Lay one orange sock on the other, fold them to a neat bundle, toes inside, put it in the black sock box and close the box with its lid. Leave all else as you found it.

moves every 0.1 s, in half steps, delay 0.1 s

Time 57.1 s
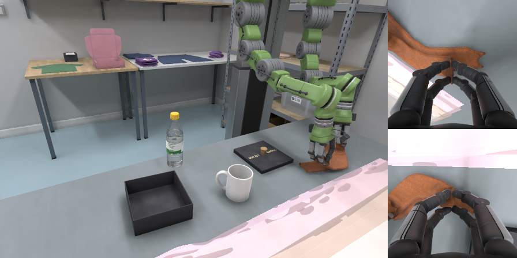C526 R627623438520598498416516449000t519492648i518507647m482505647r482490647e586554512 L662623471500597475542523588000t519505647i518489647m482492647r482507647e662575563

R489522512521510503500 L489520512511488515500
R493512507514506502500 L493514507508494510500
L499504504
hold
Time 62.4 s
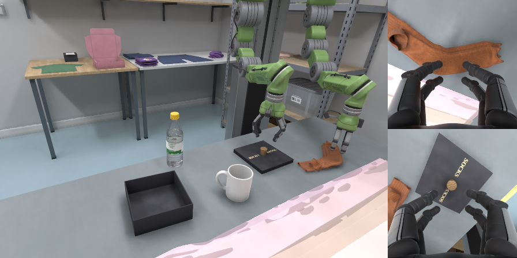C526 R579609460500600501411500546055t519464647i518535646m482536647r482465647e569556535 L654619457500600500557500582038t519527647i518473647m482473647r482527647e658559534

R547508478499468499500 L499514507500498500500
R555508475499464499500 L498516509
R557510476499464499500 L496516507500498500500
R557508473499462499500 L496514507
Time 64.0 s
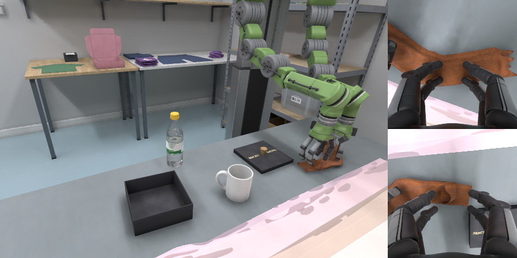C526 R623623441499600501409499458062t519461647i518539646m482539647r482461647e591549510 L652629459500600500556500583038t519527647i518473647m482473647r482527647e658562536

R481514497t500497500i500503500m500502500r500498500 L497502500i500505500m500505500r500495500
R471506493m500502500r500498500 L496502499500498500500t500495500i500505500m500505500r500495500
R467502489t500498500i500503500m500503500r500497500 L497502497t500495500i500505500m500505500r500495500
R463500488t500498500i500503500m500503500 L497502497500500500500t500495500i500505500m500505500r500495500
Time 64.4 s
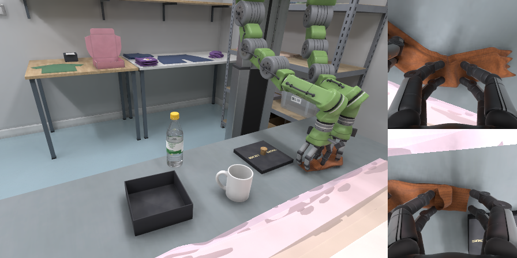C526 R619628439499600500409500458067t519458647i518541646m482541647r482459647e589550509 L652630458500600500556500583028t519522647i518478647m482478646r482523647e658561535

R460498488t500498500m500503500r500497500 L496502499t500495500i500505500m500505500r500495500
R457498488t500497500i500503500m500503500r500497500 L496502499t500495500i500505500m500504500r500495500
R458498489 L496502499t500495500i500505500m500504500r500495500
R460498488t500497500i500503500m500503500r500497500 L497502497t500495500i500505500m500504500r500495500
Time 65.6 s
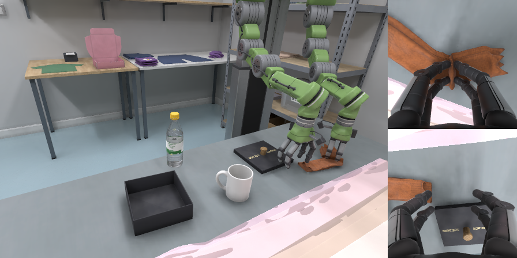C526 R598620433500600500409500460074t519456647i518545646m482545647r482454647e579549508 L650629455500600500555500583003t518509648i518490648m482490648r482510648e657559532

R454476563501528501500t500502500i500496500m500496500r500504500 Lt500492497i500509496m500508496r500490496
R448472572501534501500t500511498i500484497m500484497r500516497 Lt500483493i500523489m500521489r500477488
R446470575501536501500t500504500i500496500m500496500r500504500 Lt500475486i500534479m500532479r500465478
R447472573503536500500t500508498i500489498m500489498r500511498 Lt500473484i500538475m500536476r500462475
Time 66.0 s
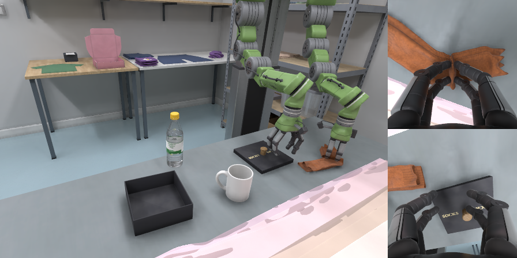C526 R590616443500600499403500475056t519464647i518535646m482536647r482464647e574554521 L650629455500600500555500583003t518510647i518491648m482491648r482510648e657559532

R451474569503532500500t500498501i500504501m500504501r500497501 L500504503
R462480554501526501500m500503501r500497501 Li500537476m500535477
R472486540503520503500
R486494522t500499500
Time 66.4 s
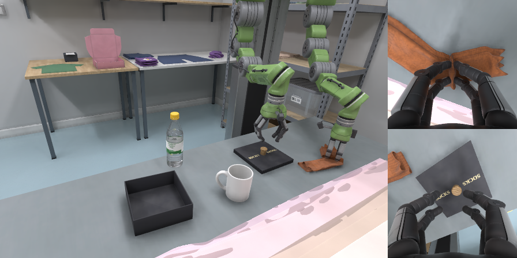C526 R578610458500600499400500501045t519469646i518530646m482530646r482471646e569556535 L650629455500600500555500583001t518509647i518491647m482492647r482509647e657559531

R496498507
hold
hold
hold
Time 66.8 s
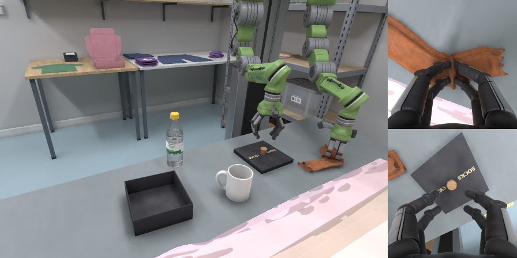C526 R577609461500600500400499505048t519468646i518532646m482531647r482469647e569556537 L650629455500600500555500583001t518509647i518491647m482492647r482509647e657559531

hold
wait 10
L497488500497500503500
L493472493494500503500
R501498501 L489456485492500506500
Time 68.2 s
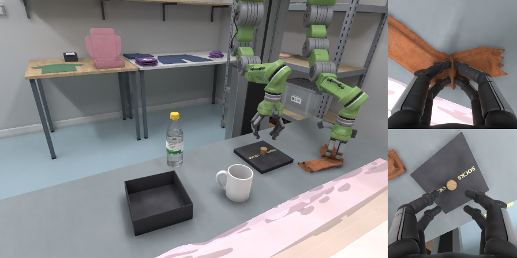C526 R577609461499600501400499505048t519468646i518532646m482531647r482469647e569556537 L650629455500600500556500583001t518509647i518491647m482492647r482509647e657559532

L486446482490500508500
L485440478490500508500
L480444474490500508500
L477444466489500506500
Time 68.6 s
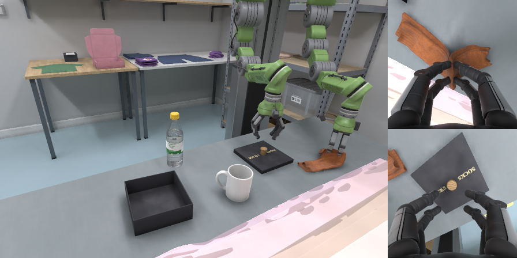C526 R577609461499600501400499505048t519468646i518532646m482531647r482469647e569556537 L646619450495600493555509583001t518509647i518491647m482492647r482509647e657558532

L474448463489500506500
L474450460489500509500
L473452462489500509500
L479460467490500508500
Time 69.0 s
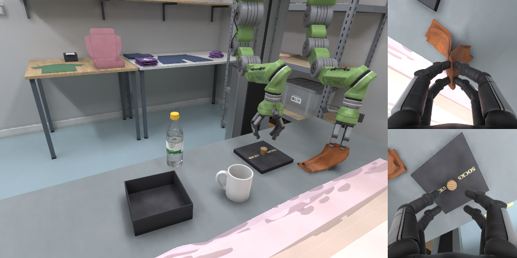C526 R577609461499600501400499505048t519468646i518532646m482531647r482469647e569556537 L641608442490598485555518582001t518508647i518491647m482492647r482509647e655553528

L483470477493500505500
L491482489
hold
L500500503499500501500
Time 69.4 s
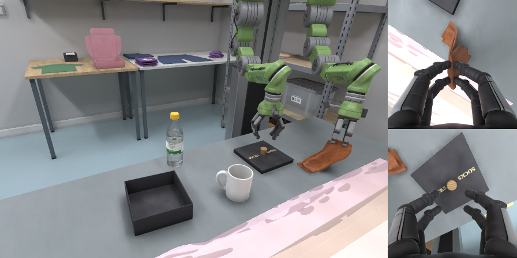C526 R577609461499600501400499505048t519468646i518532646m482531647r482469647e569556537 L637601436486597481554524581001t518508647i518491647m482492647r482509647e654549525

hold
hold
hold
hold
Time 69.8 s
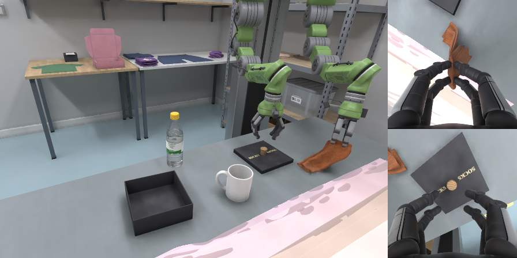C526 R577609461499600501400499505048t519468646i518532646m482531647r482469647e569556537 L637601436486597480554524581001t518508647i518491647m482492647r482509647e655550525

L502498504
hold
hold
hold
L506514508
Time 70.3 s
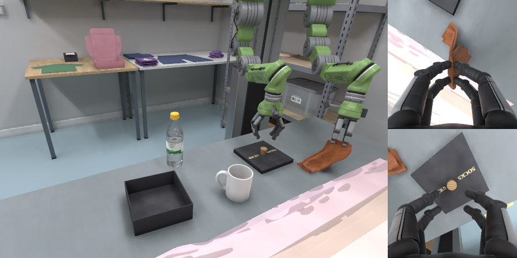C526 R577609461499600501400499505048t519468646i518532646m482531647r482469647e569556537 L637601436486597480554524581001t518508647i518491647m482492647r482509647e655550525

L511532515
L517542526501500499500
L524540536
L529534545503500497500
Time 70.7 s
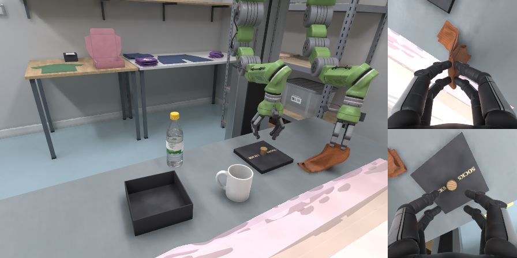C526 R577609461499600501400499505048t519468646i518532646m482531647r482469647e569556537 L639607439486597481554524581001t518508647i518491647m482492647r482509647e655553528

L532528551504500496500
L531526547508500494500
L529532542512500492500
L523536534515500489500
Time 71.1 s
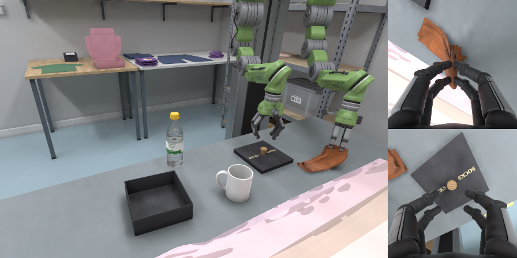C526 R577609461499600501400499505048t519468646i518532646m482531647r482469647e569556537 L645614449489598484555520582001t518508647i518491647m482492647r482509647e658559536

L519542530519500488500
L515538525518500489500
L512534522515500489500t500474485r500464477
L509520517t500481490i500528484m500526485r500472484
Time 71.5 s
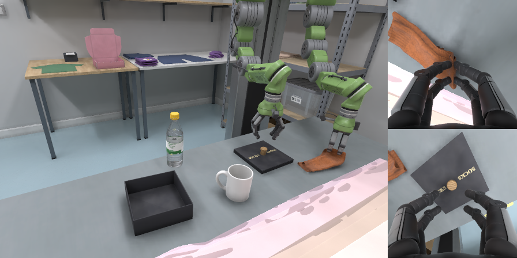C526 R577609461499600501400499505048t519468646i518532646m482531647r482469647e569556537 L650622455497600496556505583001t518509647i518491647m482492647r482509647e658560535

L508506512503500497500t500492496i500513494m500511494r500488494
L506498511t500506499i500495499m500494499r500505499
L506498511t500501499i500499499m500498499r500501499
L506498511t500506499i500493499m500493500r500507499
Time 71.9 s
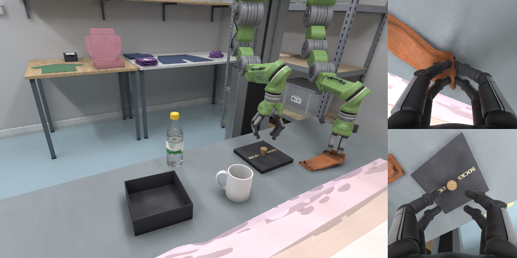C526 R577609461499600501400499505048t519468646i518532646m482531647r482469647e569556537 L651625458500600500556500583003t518510647i518491647m482491646r482510647e658560535

L506496508t500503500r500505500
L503490506t500508500i500490500m500491500r500509500
Re500498497 L502482504t500503500i500496500m500497500r500503500e501504499
L500470503t500507500i500493500m500493500r500507500
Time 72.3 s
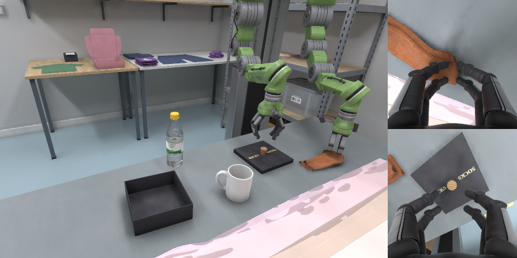C526 R577609461499600501400499505048t519468646i518532646m482531647r482469647e569556537 L652624459500600500556500583016t518516646i518484646m482484646r482516646e658561537

L499464499500502500500t500510500i500490500m500490500r500510500
L485472489500514500500t500511500i500489500m500489500r500511500
L470488476501528501500
L451496459501544501500
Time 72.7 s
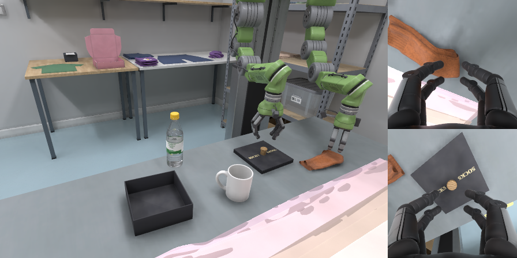C526 R577609461499600501400499505048t519468646i518532646m482531647r482469647e569555537 L651618458500600499559501581037t518527646i518474646m482474646r482526647e657560536

L439494448500554500500
L445494453499550499500
L459494465497538500500
L478496483497520500500
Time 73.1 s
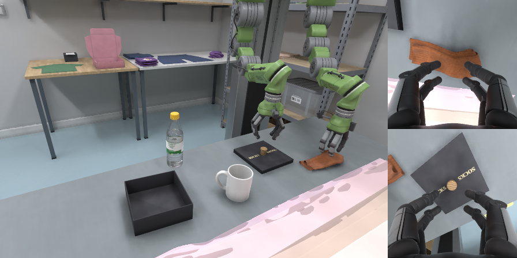C526 R577609461499600501400499505048t519468646i518532646m482531647r482469647e569555537 L641618449500600501580500560044t518530646i518470646m482470646r482530646e652551524

hold
hold
hold
L507512507500498500500
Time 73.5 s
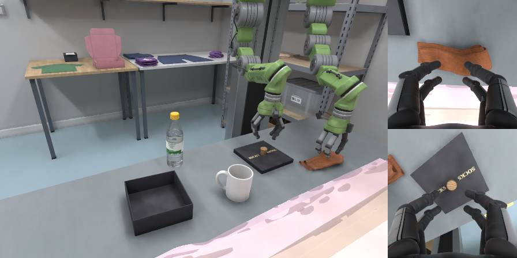C526 R577609461499600501400499505048t519468646i518532646m482531647r482469647e569555537 L637618446500600500587500549044t518530646i518470646m482470646r482530646e650549522

L512526514500496500500
L515534516500494500500
L513532512499494501500
L511530512
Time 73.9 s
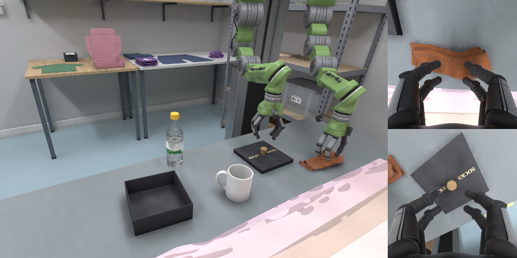C526 R577609461499600501400499505048t519468646i518532646m482531647r482469647e569555537 L639622447500600500586500551044t518530646i518470646m482470646r482530646e651551524

L506524508500498500500
L502520504
L500518503t500498500i500502500m500502500r500497500
L503512503t500496500i500504500m500504500r500495500
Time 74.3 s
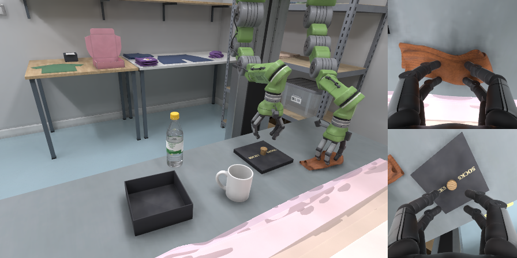C526 R577609461499600501400499505048t519468646i518532646m482531647r482469647e569555537 L641628449500600500585500553044t518530646i518470646m482470646r482530646e652553524

L506508505
L506506508t500496500i500504500m500504500r500496500
L506506508t500496500i500504500m500504500r500496500
L507506507t500496501m500504501r500496501
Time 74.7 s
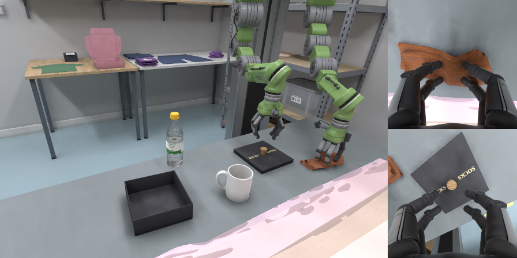C526 R577609461499600500400499505048t519468646i518532646m482531647r482469647e569555537 L641629449500600500585500553037t518526646i518473646m482474646r482526646e652553524

L507506507t500497501i500504501m500504501
L506506508t500496500i500504500m500505500r500497501
L506506508t500495500i500505500m500506499r500496500
L507506507i500505500m500506500r500496501
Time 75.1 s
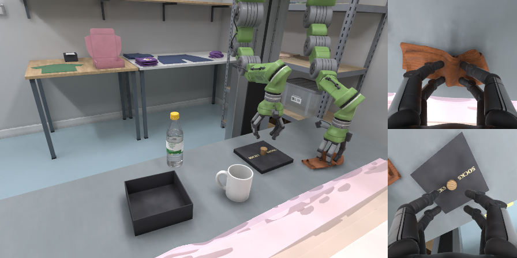C526 R577609461499600501400499505048t519468646i518532646m482531647r482469647e569555537 L642629450500600500585500553028t518521646i518477647m482479647r482521646e653554525

L509506508t500496501i500505500m500505500
L508506510t500496500i500505500m500505500r500497501
L508506510t500496500i500506499m500506499r500496500
L507506507t500495500i500506499m500506499r500496500
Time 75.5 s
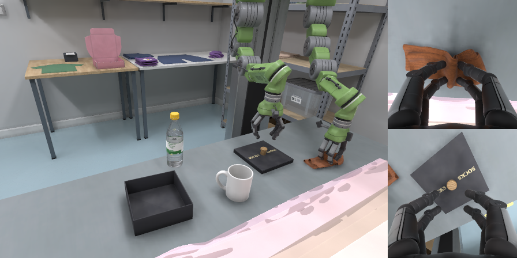C526 R577609461499600501400499505048t519468646i518532646m482531647r482469647e569555537 L643629450500600500585500553020t518516646i518480647m482484647r482516646e654555526

L507506507i500506500m500506500r500496501
L508506510t500496500m500505500
L508508510t500495500i500506500m500506500r500496501
L506508508t500495500i500508499m500507499r500495500
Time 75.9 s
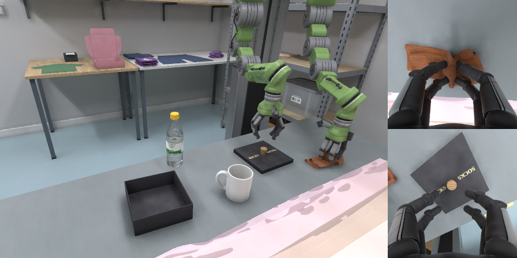C526 R577609461499600501400499505048t519468646i518532646m482531647r482469647e569555537 L645629451500600500585500553012t518511647i518483648m482488648r482512647e654556527

L505506507t500495500i500504499m500503499r500495500
L508494510504500496500t500499499i500504498r500494499
L512478511505500491500r500493499
L516460512508500488500r500493499
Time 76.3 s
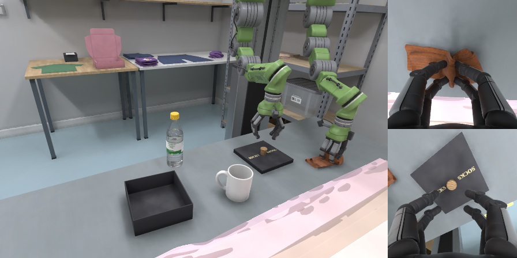C526 R577609461499600501400499505048t519468646i518532646m482531647r482469647e569555537 L645628452501600501585499553011t518509647i518483649m482487648r482510648e654556527

L519446515511500485500r500492499
L526442518512500481500m500505498r500494498
L532444521513500480500t500490495i500517493m500518492r500483491
L539448525514500478500t500481490i500529485m500531483r500471482
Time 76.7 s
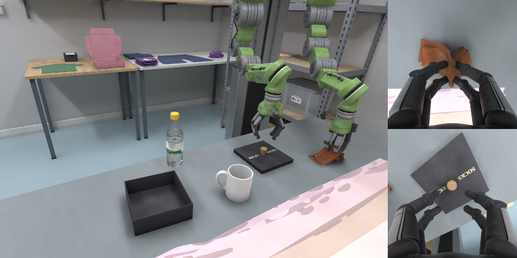C526 R577609461499600501400499505048t519468646i518532646m482531647r482469647e569555537 L649620454509599506585489552011t518511647i518484648m482486648r482508649e653553527

L542454528514500478500t500475485i500537478m500540475r500463474
L537462525512500481500t500475486i500535479m500539476r500464475
L528472520508500485500i500534480m500538477
L516482512505500491500
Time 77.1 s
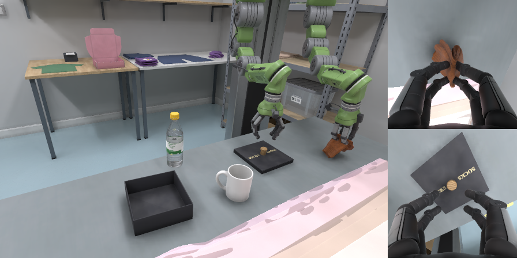C526 R577609461499600501400499505048t519468646i518532646m482531647r482469647e569555537 L658609459525596516581470550006t518509646i518487646m482488647r482507648e653550526

hold
L502498504
hold
hold
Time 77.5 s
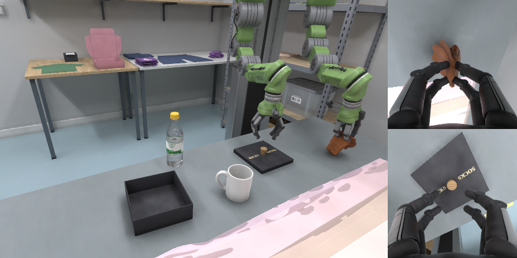C526 R577609461499600501400499505048t519468646i518532646m482531647r482469647e569555537 L660607461529594518580466549006t518509646i518487646m482488647r482507648e653549526

hold
hold
hold
hold
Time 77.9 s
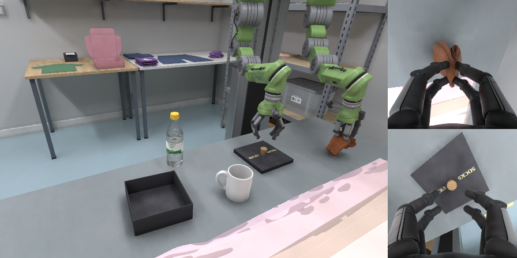C526 R577609461499600501400499505048t519468646i518532646m482531647r482469647e569555537 L660607461529594518580466549006t518509646i518487646m482488647r482507648e653549526

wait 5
L488512495498500496500
L474526487495500493500
L458530481491502492500
L449526479488502492500
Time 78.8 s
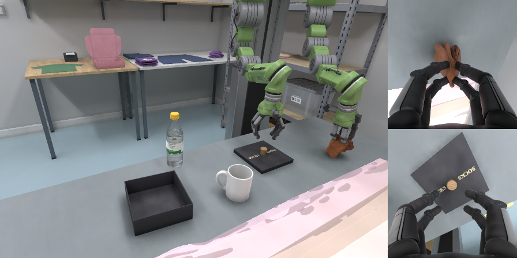C526 R577609461499600501400499505048t519468646i518532646m482531647r482469647e569555537 L657611459532593516579464550006t518509646i518487646m482488647r482507648e651549525

L445522480490502496500
L445518480492502500500
L448516477490502508500
L449516479489502515500
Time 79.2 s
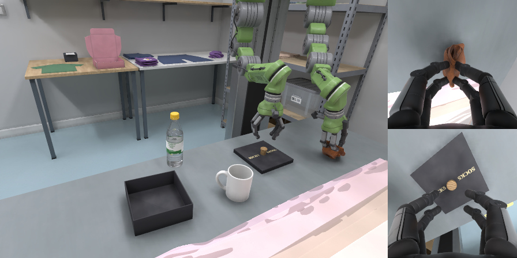C526 R577609461499600501400499505048t519468646i518532646m482531647r482469647e569555537 L645616453534594510579466551006t518509646i518487646m482488647r482507648e645547522

L455520481487502526500
L464524483486500533500
L473526489486500539500
L480524493488500537500m500537477
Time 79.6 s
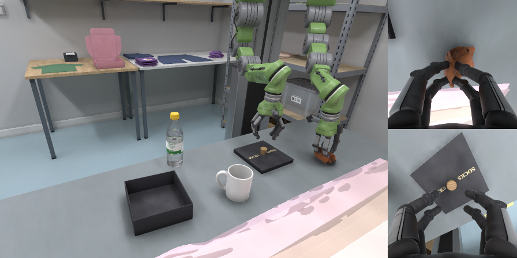C526 R577609461499600501400499505048t519468646i518532646m482531647r482469647e569555537 L635621449516599502584486553006t518509646i518487646m482488647r482507647e644547521

L488514495491500525500t501483491i500527486m500529484r500473483
L491504495t501494497i500513495m500514494r500491494
L491500498t500508500i500497500m500496499r500510499
L491498498t500504500i500501500m500500499r500506499
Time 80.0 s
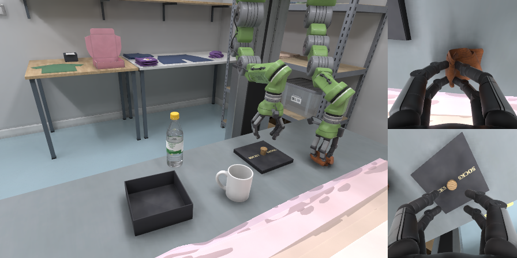C526 R577609461499600501400499505048t519468646i518532646m482531647r482469647e569555537 L632624447502600497585500553007t518509646i518487647m482488647r482507647e648551524

L494498497t500508501i500495500m500493500r500511500
L496496499i500497500m500495500r500507500
L497490500t500510500i500491499m500491500r500509500
L499480501t500502500i500497500m500498500r500502500
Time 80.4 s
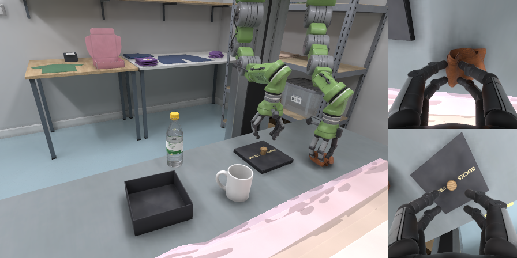C526 R577609461499600501400499505048t519468646i518532646m482531647r482469647e569555537 L631624446502600497585500553019t518518647i518483647m482483647r482518646e647550523

L500470503t500505499i500494500m500494500r500505500
L502464504500502500500t500501500i500497500r500503500
L504474504500512500500t500508500i500492500m500491500r500508500
L504488504501524501500t500511500i500488500m500487500r500512500
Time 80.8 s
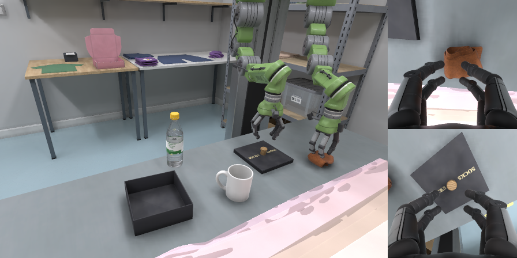C526 R577609461499600501400499505048t519468646i518532646m482531647r482469647e569555537 L630618446502600497585500552031t518524646i518477647m482477647r482523646e647549523

L506498505503540500500t500516500i500484500m500484500r500516500
L509498505501552499500t500517500i500482500m500482500r500518500
L510498507501560499500t500518500i500481500m500482500r500519500
L510496509503564500500t500518500i500481500m500481500r500519500
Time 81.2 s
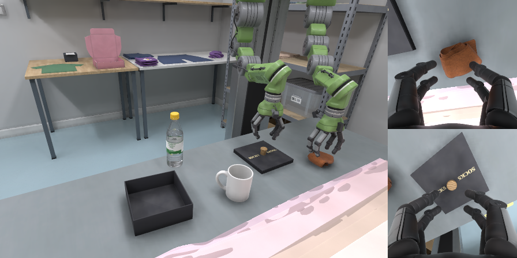C526 R577609461499600501400499505048t519468646i518532646m482531647r482469647e569555537 L632617446501600498597499522068t518543647i518459647m482458647r482541647e647550523

L509496508503564500500t500513500i500485500m500486500r500515500
L509496508503564500500
L509496508503564500500
L509498508501564501500
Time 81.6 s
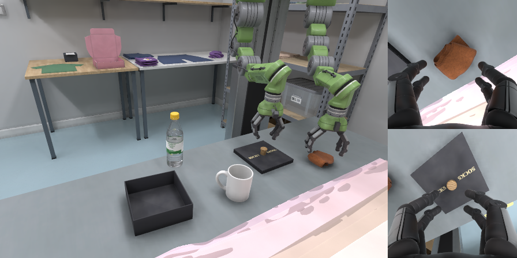C526 R577609461499600501400499505048t519468646i518532646m482531647r482469647e569555537 L633617448501600499597499475100t518558647i518442647m482442647r482558647e649551524

L510498507500562500500
L510496507500558500500
L507496507501546501500
L505498507501532501500
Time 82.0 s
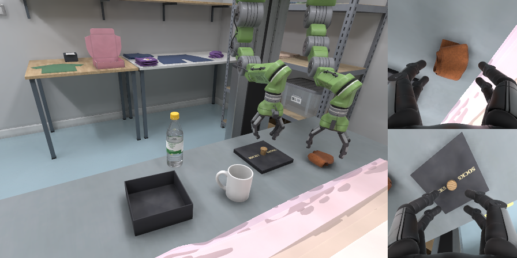C526 R577609461499600501400499505048t519468646i518532646m482531647r482469647e569555537 L635616449500600500577500436101t518558647i518441647m482442647r482559647e650552525

L503498506500516500500
hold
hold
R500514503 L497516503500506500500t500498500i500502500m500501500r500498500
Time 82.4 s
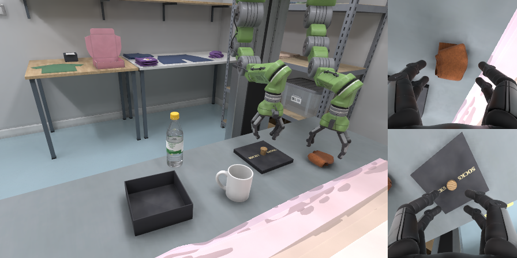C526 R577609461499600501400499505048t519468646i518532646m482531647r482469647e569555537 L636616449500600500570500429101t518558647i518441647m482442647r482559647e650552525

R502530504 L496532504500512500500t500495500i500503500m500503500r500497500
R501542501 L496540504500514500500t500494500i500505500m500505500r500495500
R501546501 L497538503499512499500t500501500i500500499m500499500r500499500
R501542501 L497534503499508499500t500498500i500505500m500504500r500495500
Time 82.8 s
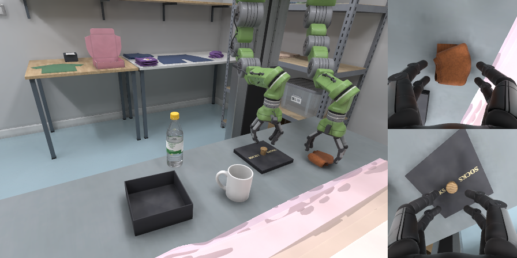C526 R577616461499600501400499505048t519468646i518532646m482531647r482469647e569558537 L635623449500600501564501423093t518553647i518445647m482445647r482555647e650553525

R500536503 L499528504t500502500i500499500m500499500r500501500
R500532503 L500522503499500501500
R500528503 L502520504
R501516501 L501510501
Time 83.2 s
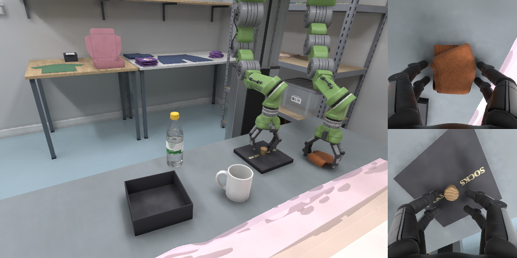C526 R577624461499600501400499505048t519468646i518532646m482531647r482469647e569561537 L634629450500600501562500422095t518555647i518444647m482445647r482555647e649553524

hold
L500498503
Lt500497500i500502500m500501500r500498500
Lt500491500i500508500m500507500r500492500
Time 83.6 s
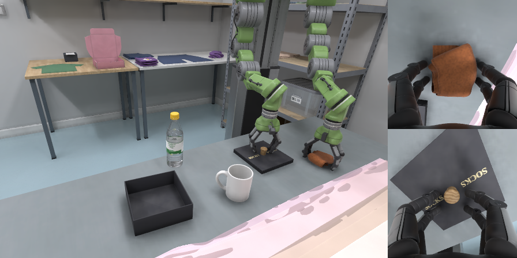C526 R577626461499600501400499505048t519468646i518532646m482531647r482469647e569562537 L634630450500600500562500422095t518555647i518444647m482444647r482556647e649553524

Lt500488500i500511500m500510500r500489500
Li500511500m500511500r500489500
Li500511500m500511500r500488500
Lt500497500i500512500m500511500r500488500
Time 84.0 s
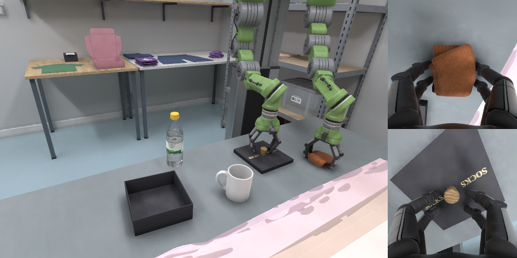C526 R577626461499600501400499505048t519468646i518532646m482531647r482469647e569562538 L634630450500600500562500422075t518544647i518454647m482453647r482546647e649553524

Lt500496500i500512500m500511500r500488500
Lt500494500i500512500m500512500r500488500
Lt500491500i500512500m500512500r500488500
Lt500488500i500511500m500513500r500489500
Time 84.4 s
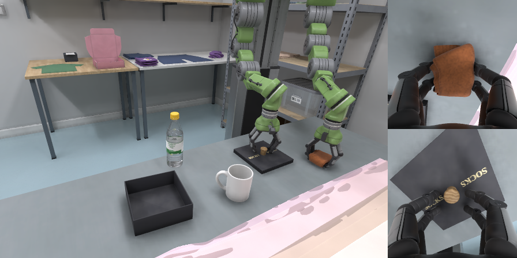C526 R577626461499600501400499505048t519468646i518532646m482531647r482469647e569562538 L634630450500600500562500422054t518539647i518469647m482467647r482531647e649553524

Lt500488500i500506500m500506500r500494500
Lt500489500i500504500m500506500r500496500
Lt500496499i500507498m500508498r500492498
Lt500497499i500509498m500509498r500491498
